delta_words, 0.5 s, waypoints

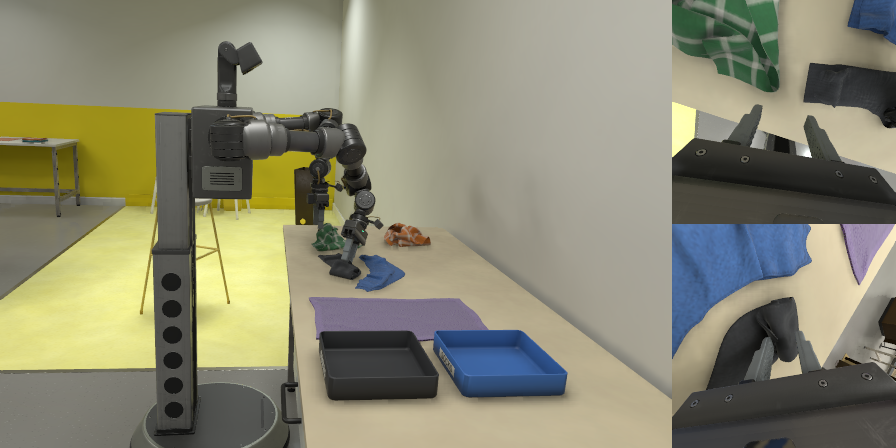R 61 513 1753, -26 83 -49, -39 -56 -73, 31. L -46 448 1987, 0 100 0, 27 0 -96, 60. Base. Camera 1385, 1 22 98, 100 -5 0

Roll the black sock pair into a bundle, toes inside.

R right 1 up 21 near 3 tipaway 13 tipright 7 open 13 L near 1 B500500500
